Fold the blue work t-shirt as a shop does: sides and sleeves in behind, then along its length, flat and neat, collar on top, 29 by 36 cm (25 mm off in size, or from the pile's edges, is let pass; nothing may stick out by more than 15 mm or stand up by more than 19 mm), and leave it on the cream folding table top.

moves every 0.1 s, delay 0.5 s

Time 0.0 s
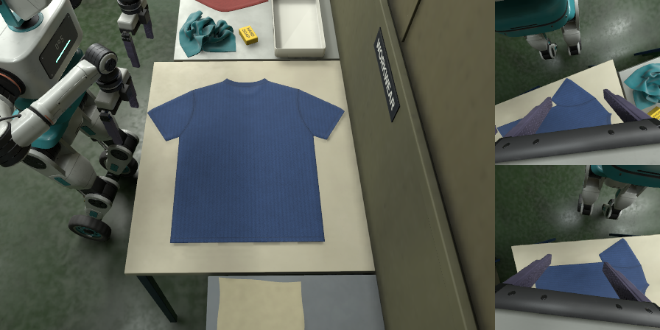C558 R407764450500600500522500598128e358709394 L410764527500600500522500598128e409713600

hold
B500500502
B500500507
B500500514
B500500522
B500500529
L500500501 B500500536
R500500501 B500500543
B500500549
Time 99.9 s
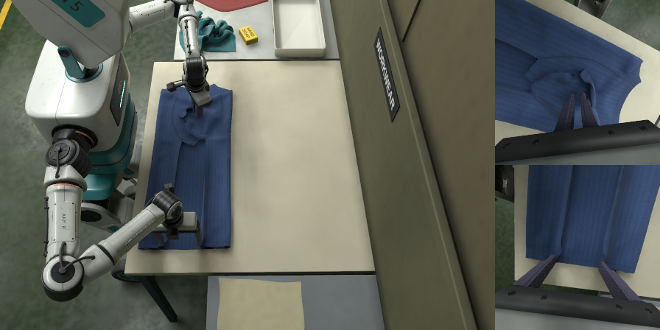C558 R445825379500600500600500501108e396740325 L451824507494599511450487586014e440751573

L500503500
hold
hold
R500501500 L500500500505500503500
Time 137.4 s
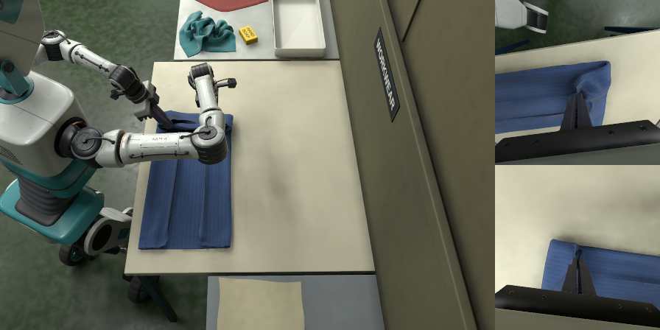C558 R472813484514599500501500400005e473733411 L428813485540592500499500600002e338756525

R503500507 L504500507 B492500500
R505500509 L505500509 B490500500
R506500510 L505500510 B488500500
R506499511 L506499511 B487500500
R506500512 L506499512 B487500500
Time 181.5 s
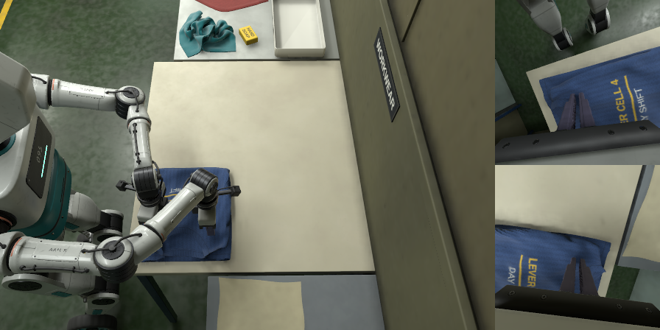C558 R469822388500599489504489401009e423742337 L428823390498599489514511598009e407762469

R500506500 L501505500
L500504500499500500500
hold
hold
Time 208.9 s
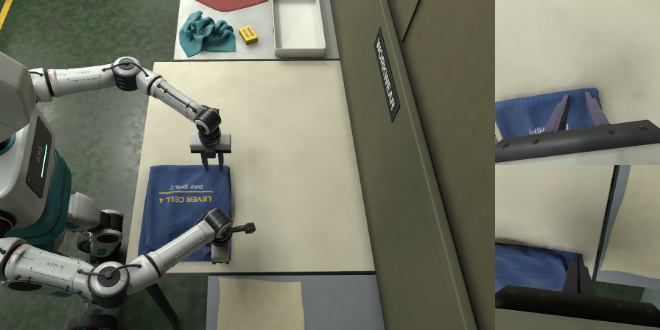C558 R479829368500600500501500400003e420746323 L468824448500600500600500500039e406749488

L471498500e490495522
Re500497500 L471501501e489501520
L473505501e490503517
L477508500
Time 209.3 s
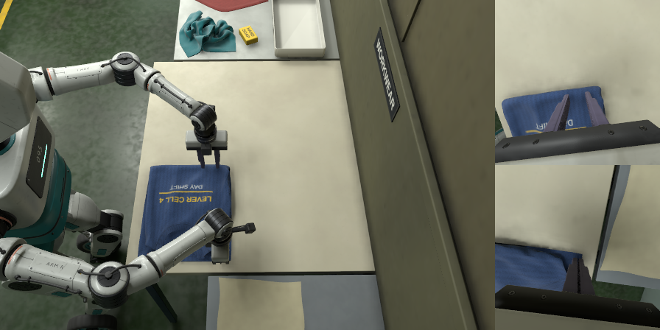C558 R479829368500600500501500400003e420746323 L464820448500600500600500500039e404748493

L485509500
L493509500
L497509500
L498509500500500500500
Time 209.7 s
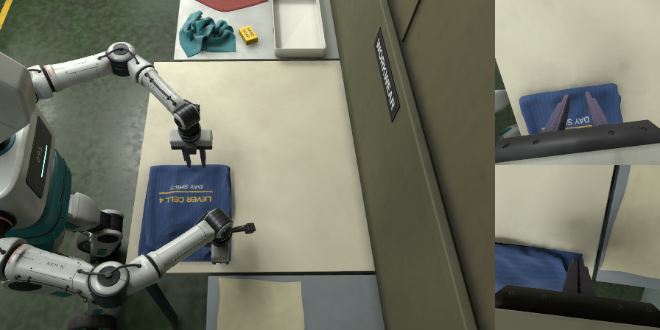C558 R479829368500600500501500400003e420746323 L451820448501600500600499500039e399747502

L499509500
L499508499
L500505499
L500502500
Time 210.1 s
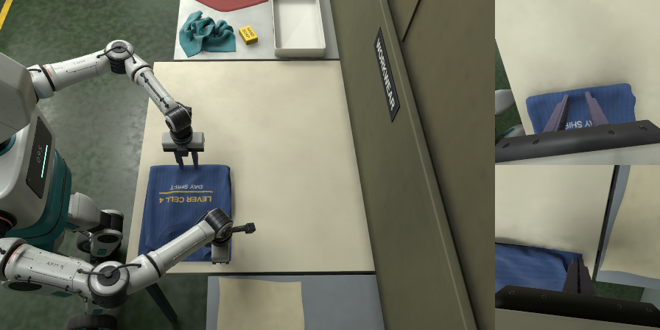C558 R479829368500600500501500400003e420746323 L447824448500600500600500500039e398749504

hold
hold
L500496500
L501491500
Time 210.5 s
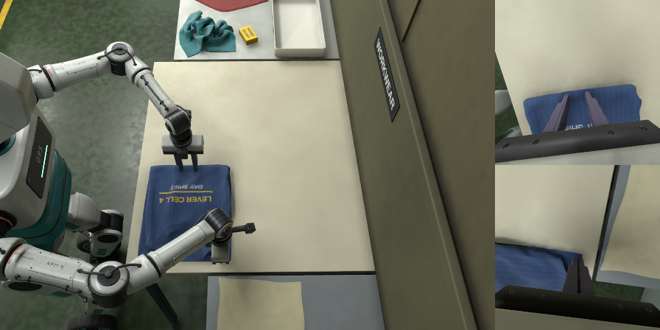C558 R479829368500600500501500400003e420746323 L446827448500600500600500501039e397751504

L502488499
L503488498
L505488498
L508489498
L515490497
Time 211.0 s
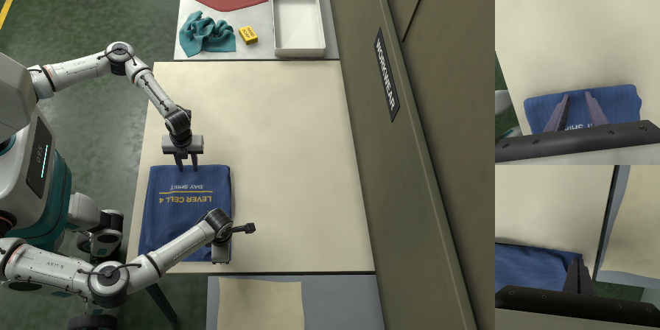C558 R479829368500600500501500400003e420746323 L446825448500600500600500500039e397750504

L523491495
L529493494
L532496493
L533500493
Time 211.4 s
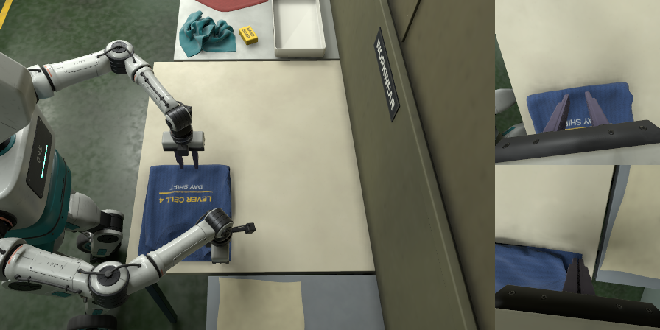C558 R479829368500600500501500400003e420746323 L448820447500600500600500500039e399748503

L532503494
L526505495
L519506496
L512507498
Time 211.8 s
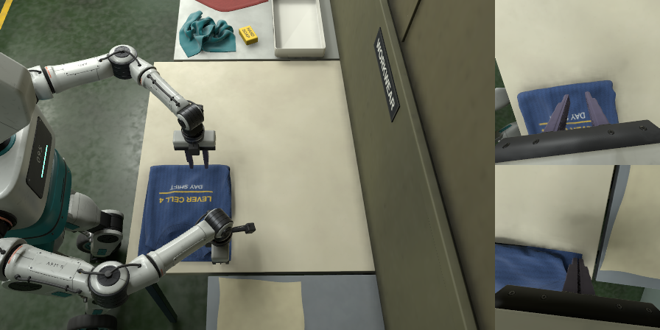C558 R479829368500600500501500400003e420746323 L460817445499600500600501501039e404747494

L505508499
L502510500e500500499
L501510500e500501499
L501510500
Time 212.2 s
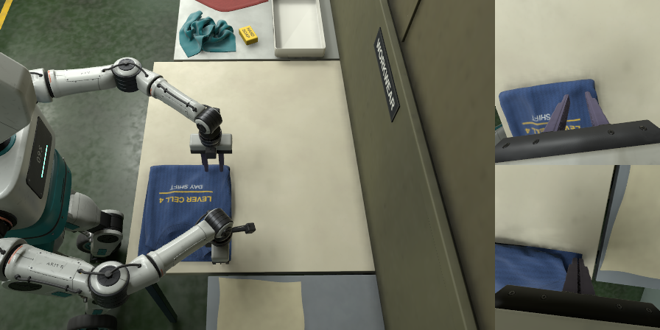C558 R479829368500600500501500400003e420746323 L471819442499600500600501500039e408747482

L500510499
L500510499
L501508500
L501505500
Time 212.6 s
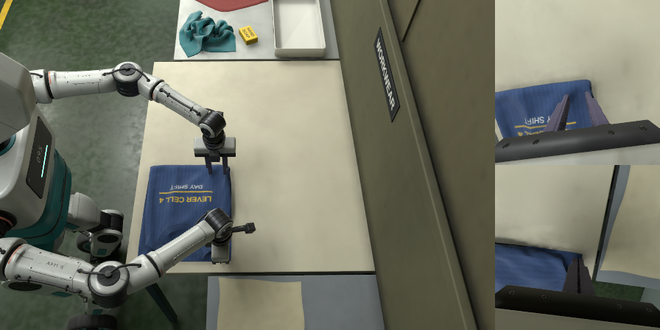C558 R479829368500600500501500400003e420746323 L473822442500600500600500501039e408748480

L500503500
hold
hold
hold
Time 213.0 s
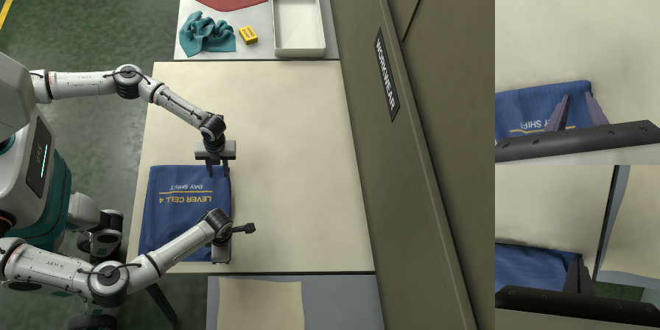C558 R479829368500600500501500400003e420746323 L473826442500600500600500500039e408750479

R500499499 L500498500
R500495499 L500495500
R500492499 L500493500
R500490500 L499492500
R499489500 L499491500
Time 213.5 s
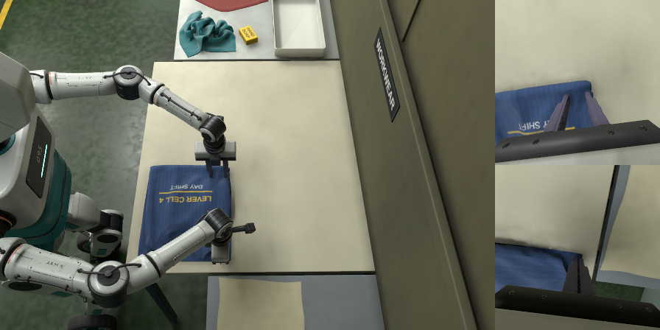C558 R479829368500600500501500400003e420746323 L473827442500600500600500500039e408750479

R499487499500500500505 L499490500500500500503
R500486499 L499489500
R499485499500500500518 L497489500500500500512
R495485496 L493489500
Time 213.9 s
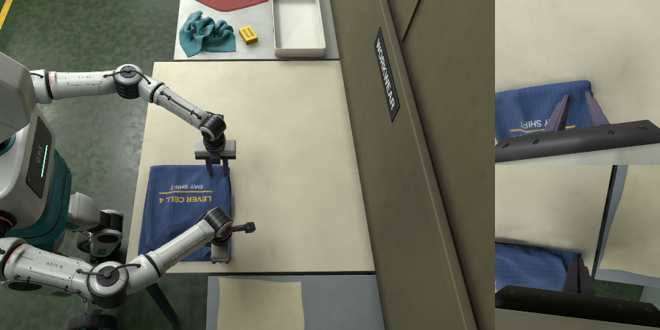C558 R479826368500600500501500400003e420744323 L472824442500600500600500501039e408749480

R490484492500500500520 L489488501500500500510
R485483488 L483487502
R482483486500500501515 L479487503500500501510
R480483485 L477489502e492491521
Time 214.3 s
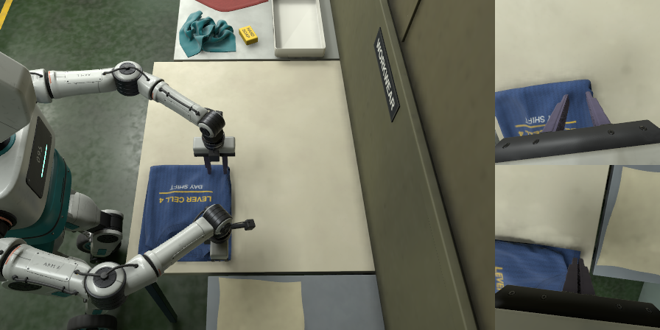C558 R478820367500600500501500400015e420741321 L472820442500600500600500500051e408747481

R478485485500500501515 L476490502500500500510e492492521
R477487485 L476492502
R477488485500500500514 L477494501500500501509
R477488486 L477494500
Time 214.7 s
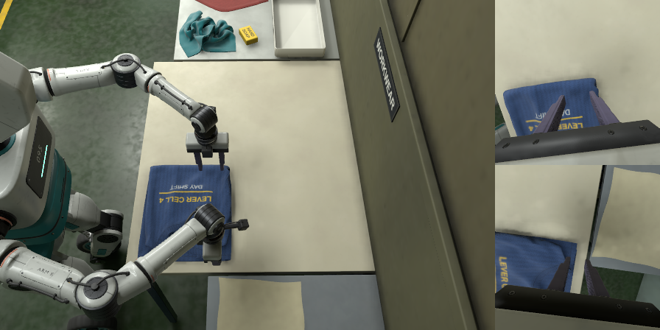C558 R473813363501600500501500400050e417737312 L465814443500600500600500501071e406745489

R475490487500500501513 L477495500500500501508
R475491488e485493480 L478496501
R475492488500500501510 L478497501500500501507
R476494488 L479498500
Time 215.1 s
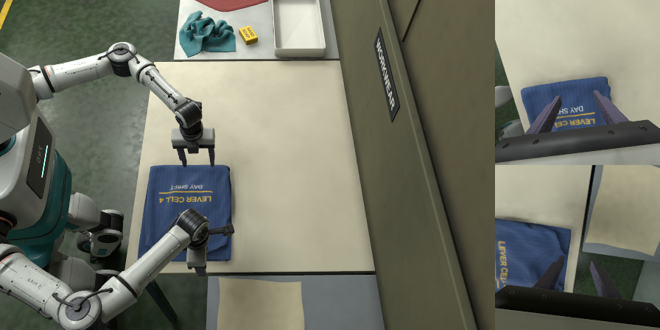C558 R464807357501600500501500400076e413735304 L456811443501600500600499501089e403743496

R477495489500500501508 L480499500500500501505
R480495491 L483499500
R483496492 L485499500
R490498495 L491499500
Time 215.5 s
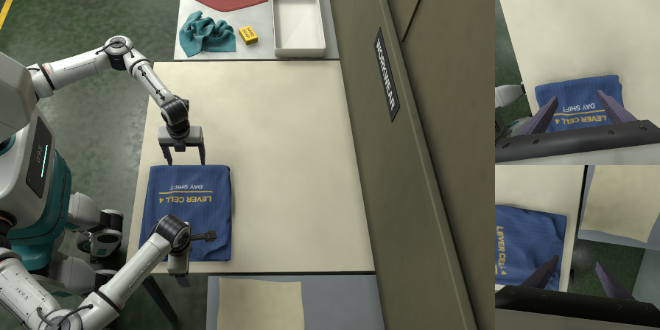C558 R452802351501600500501500400102e404732292 L445808444501600500600499501105e399742503

L497500499
hold
hold
R497498496 L498497504
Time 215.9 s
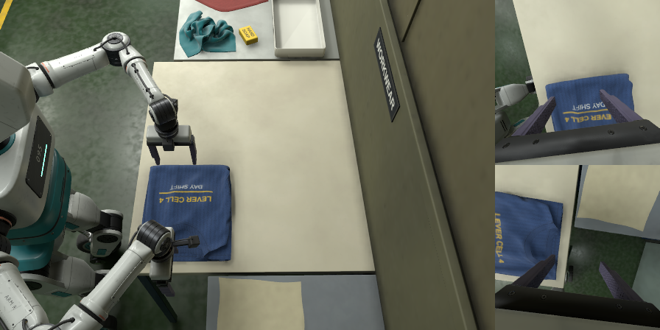C558 R443800346501600500501500400110e398732286 L437808444500600500600500501110e396742507

R495495491 L495494508500500500503
R494493487 L493491511
R494492485500500500503 L492489512
R493491483 L491488514
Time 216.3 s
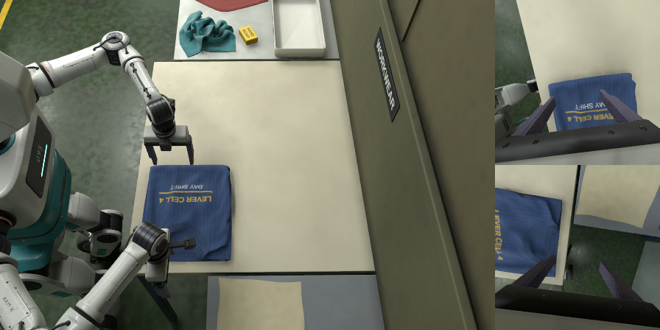C558 R442800346500600500501500400110e398732285 L436808444500600500600500501110e396742507

R492491482500500500504 L490488515
R491490481 L489487516
R491489481 L489487516500500500503
R491489480 L489486517
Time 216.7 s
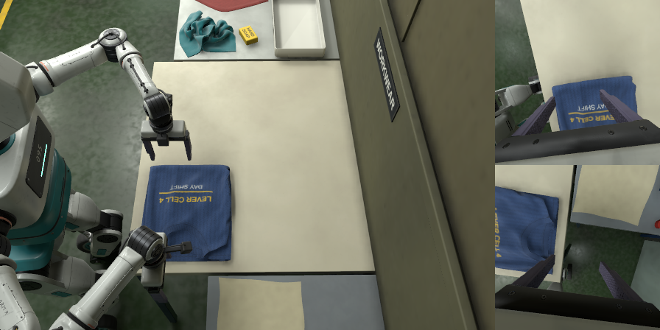C558 R440798341500600500501500400110e393731282 L434804448500600500600500501113e393741511

R490490480499500501503 L489486517
R491489480 L489486517
R492489480 L489487517
R491490480500500500500 L489487516
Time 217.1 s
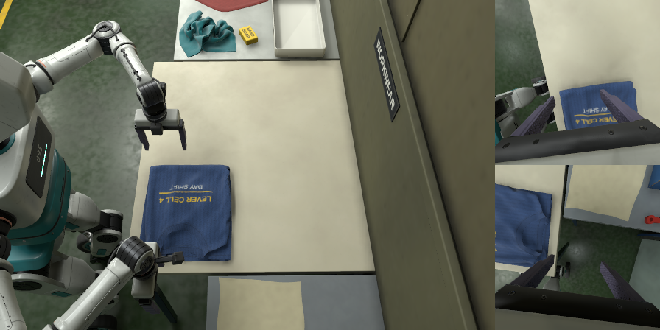C558 R436793333501600501501501400114e386732277 L429799455500600500600500501116e388739517

R491490481 L490487516500500501504
R492491483 L491488514
R494492485500500500503 L492490513
R494493487 L493491511
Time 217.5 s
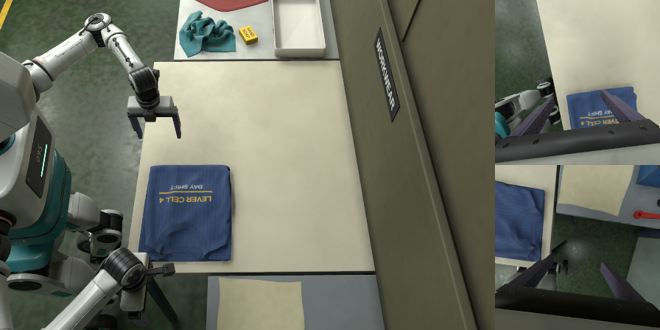C558 R432788324500600500501500400117e379732272 L424793462501600500600499501116e381736523

R495494489 L494493509
R497497494 L497496505
L499499502
hold
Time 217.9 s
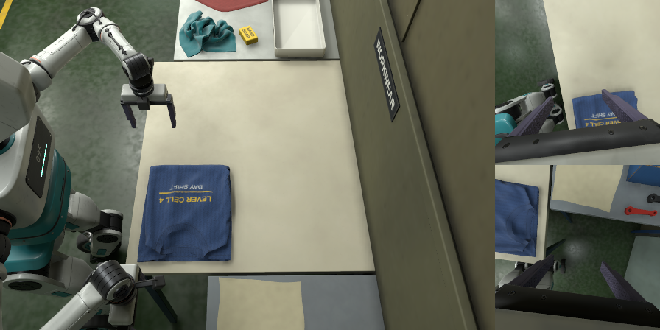C558 R429784317501600500501500400117e372733269 L420787468500600500600500501120e375735527

hold
hold
hold
hold
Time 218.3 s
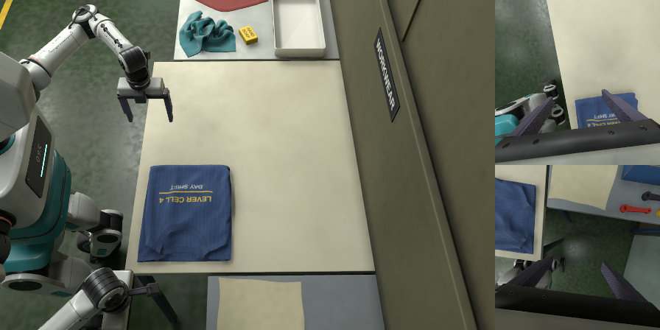C558 R427783314501600500501500400120e369734269 L419785471500600500600500501120e373734528

hold
hold
hold
hold
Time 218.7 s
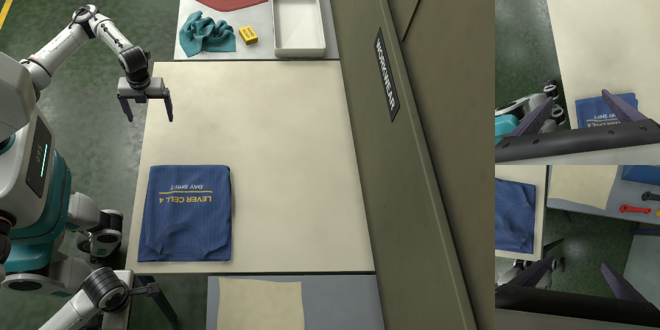C558 R427783314500600500501500400120e369734269 L419785471500600500600500501120e373734528

hold
hold
hold
hold
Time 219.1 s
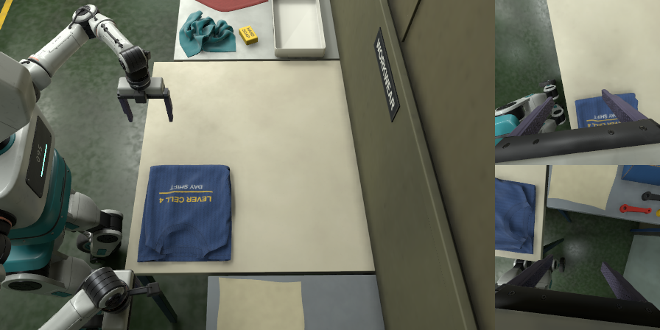C558 R427783314500600500501500400120e369734269 L419786471500600500600500501120e373734528

done
